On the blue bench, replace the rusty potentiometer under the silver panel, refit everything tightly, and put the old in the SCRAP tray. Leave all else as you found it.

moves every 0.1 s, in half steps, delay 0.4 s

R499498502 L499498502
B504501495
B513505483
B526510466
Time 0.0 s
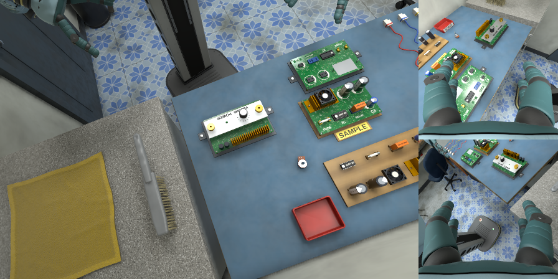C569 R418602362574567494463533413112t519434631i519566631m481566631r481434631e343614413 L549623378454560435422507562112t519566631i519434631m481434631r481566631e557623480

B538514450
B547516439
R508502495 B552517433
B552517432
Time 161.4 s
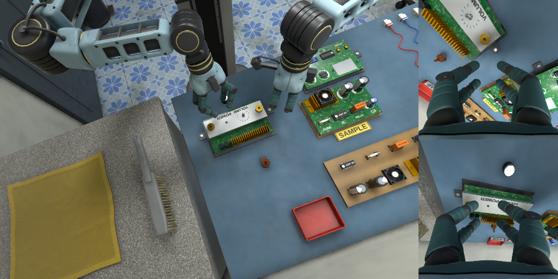C569 R486643327520594472583499556031t519476631i519524631m481523631r481477631e399587338 L529642325494599489525512596028t519522631i519478631m481478631r481522631e587589381

R502536513e504518501 L556484515476406512500
Re502510501 L550484513476412512500
R498506501 L541486510481426509500
L531488509485442508500
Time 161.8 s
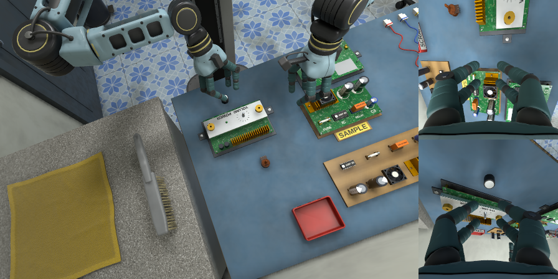C569 R490647338534587464571501571031t519476631i519524631m481523631r481477631e397591339 L541639327491596474464522591028t519522631i519478631m481478631r481522631e597589396

L517492507491464503500
L507496504
L501498502498494499500
hold
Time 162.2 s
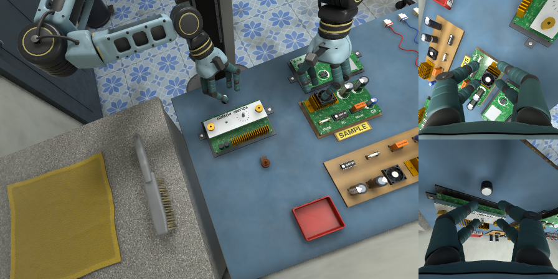C569 R490650339535587464570501571031t519476631i519524631m481523631r481477631e398593339 L550636329502591459424528559028t519522631i519478631m481478631r481522631e601588406

hold
hold
hold
hold
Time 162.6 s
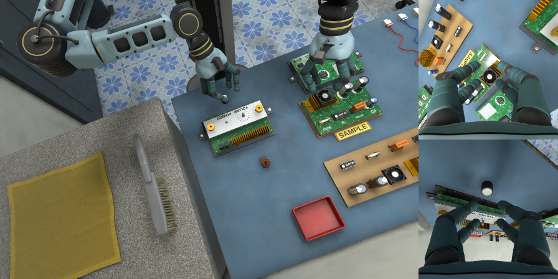C569 R490650339535587464570501571031t519476631i519524631m481523631r481477631e398593339 L552636329506590457417529548028t519522631i519478631m481478631r481522631e601588408

R498500501
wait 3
R498514499501500498500
R499530498
R497538497
R497536497501500498500
R498532499
R499528502
R499518502
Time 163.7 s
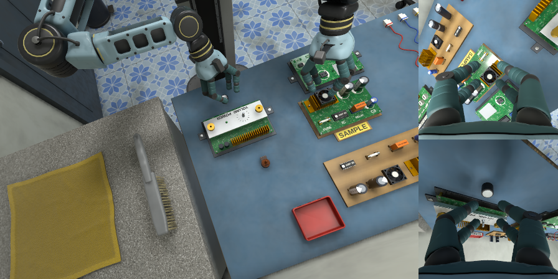C569 R490653339535587465570500571031t519476631i519524631m481523631r481477631e397594339 L552636329506590457417529548028t519522631i519478631m481478631r481522631e601588408

hold
hold
hold
Rt500505500i500494499m500495500r500505500 L495498503502486507500
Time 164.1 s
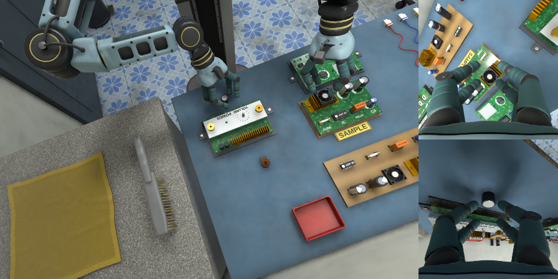C569 R490659338536586465570500571031t519476631i519524631m481523631r481477631e397598340 L552636329506590457417529548028t519522631i519478631m481478631r481522631e601588408

Rt500510500r500510500 L493498502505470512500
Rt500507500i500494500m500495500r500504500 L489498501506448521500
R498498501t500505500i500495500m500495500r500504500 L485498502509434526500
R498494501t500499500i500501500m500495500r500503500 L485498502510424530500
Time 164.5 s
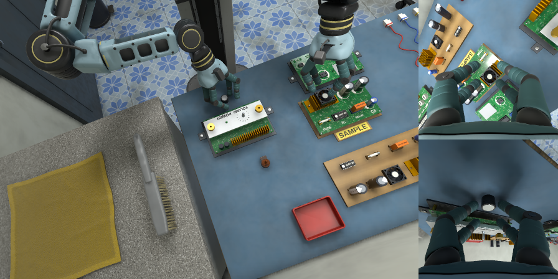C569 R490660338536586465570500571031t519476631i519524631m481523631r481477631e397598341 L552636329506590457417529548028t519522631i519478631m481478631r481522631e601588408

R498490501t500503499i500496498m500497499r500503499e501488496 L483498501511420533500
R499472502t500507497i500489496m500492497r500508497 L485496500511416534500e491502474
R499452502t500511496i500483494m500488494r500513494 L486496498509416534500
R502428499t500511496i500483494m500488495r500513495 L486498498499416533500
